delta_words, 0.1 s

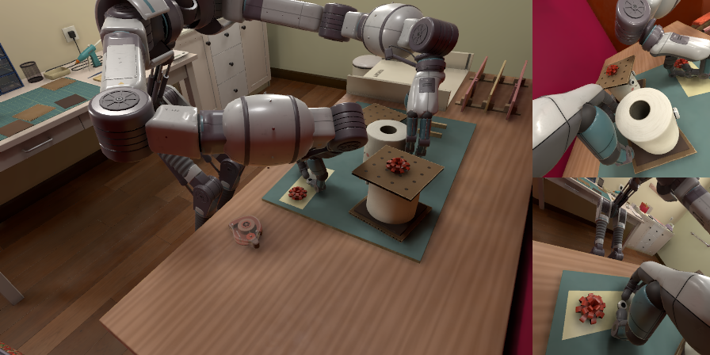R 68 590 720, 0 100 0, -38 0 92, 10, tips 25 36 131, 26 78 133, 9 54 88. L 330 497 746, 0 100 0, 25 0 97, 66, tips 21 -15 153, 30 -101 155, 6 -101 155. Base. Camera 1396, -6 61 79, 100 9 0

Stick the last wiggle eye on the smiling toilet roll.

R up 3 near 1 tipaway 0 close 5t500504500i501497500m500500496 L right 0 open 1t500501500i500500500m500500500
